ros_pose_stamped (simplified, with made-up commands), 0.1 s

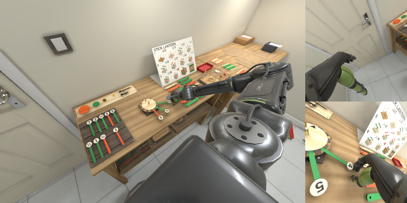R 382 -513 10, 5 -3 -100, 88 -47 5, 17, tips 14 31 124, 24 63 126, 7 63 125, -10 40 66, -22 39 59. L 323 492 345, 0 0 -100, -100 0 0, 96, tips 15 12 123, 21 -106 124, 4 -106 125, -13 -107 122, -28 -104 102. Base. Head -41 48. Camera 80 -52 606, 51 -44 -74, -66 -75 0
right_pose: {position: {x: 0.3822, y: -0.5135, z: 0.0098}, orientation: {x: 0.859, y: 0.512, z: 0.013, w: 0.024}}
right_gripper: {position: 0.0171}
right_thumb: {thumb_x: 0.0142, thumb_y: 0.0312, thumb_z: 0.1242}
right_index: {index_x: 0.0237, index_y: 0.0631, index_z: 0.1258}
right_middle: {middle_x: 0.0066, middle_y: 0.0635, middle_z: 0.1251}
right_ring: {ring_x: -0.0098, ring_y: 0.0403, ring_z: 0.0660}
right_little: {little_x: -0.0217, little_y: 0.0392, little_z: 0.0591}
left_pose: {position: {x: 0.3233, y: 0.4923, z: 0.3447}, orientation: {x: 0.707, y: -0.707, z: 0.000, w: 0.001}}
left_gripper: {position: 0.0960}
left_thumb: {thumb_x: 0.0150, thumb_y: 0.0120, thumb_z: 0.1231}
left_index: {index_x: 0.0211, index_y: -0.1056, index_z: 0.1242}
left_middle: {middle_x: 0.0040, middle_y: -0.1062, middle_z: 0.1253}
left_ring: {ring_x: -0.0126, ring_y: -0.1069, ring_z: 0.1215}
left_little: {little_x: -0.0282, little_y: -0.1044, little_z: 0.1022}
base: {forward: 0.0000, left: 0.0000, turn_left: 0.000}
head: {pan: -0.717, tilt: 0.837}

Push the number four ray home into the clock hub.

right_pose: {position: {x: 0.3827, y: -0.5103, z: 0.0124}, orientation: {x: 0.860, y: 0.510, z: 0.013, w: 0.024}}
right_gripper: {position: 0.0190}
right_thumb: {thumb_x: 0.0152, thumb_y: 0.0292, thumb_z: 0.1242}
right_index: {index_x: 0.0237, index_y: 0.0637, index_z: 0.1255}
right_middle: {middle_x: 0.0066, middle_y: 0.0637, middle_z: 0.1252}
right_ring: {ring_x: -0.0098, ring_y: 0.0403, ring_z: 0.0662}
right_little: {little_x: -0.0216, little_y: 0.0392, little_z: 0.0591}
left_pose: {position: {x: 0.3233, y: 0.4924, z: 0.3447}, orientation: {x: 0.707, y: -0.707, z: 0.000, w: 0.001}}
base: {forward: 0.0001, left: 0.0000, turn_left: 0.000}
